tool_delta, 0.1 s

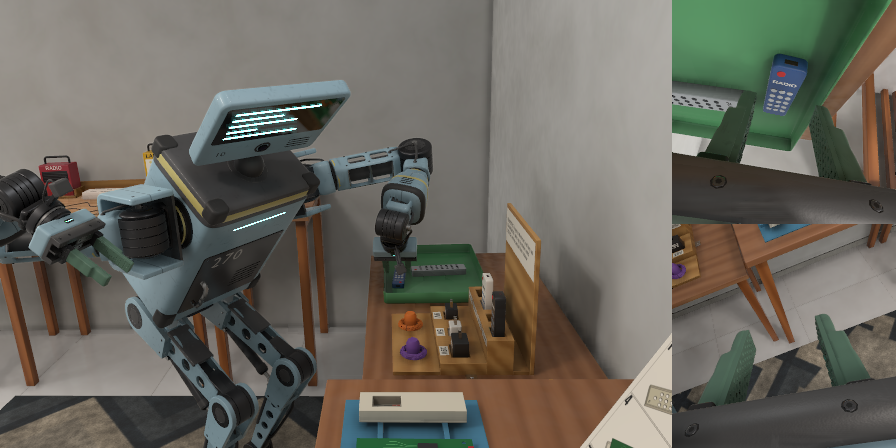R -384 323 871, 77 60 -22, -27 -1 -96, 50. L 138 574 1450, 10 79 60, -99 0 17, 45. Base. Camera 643, -2 29 96, 100 5 0

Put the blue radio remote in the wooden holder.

L500500505 B500500500
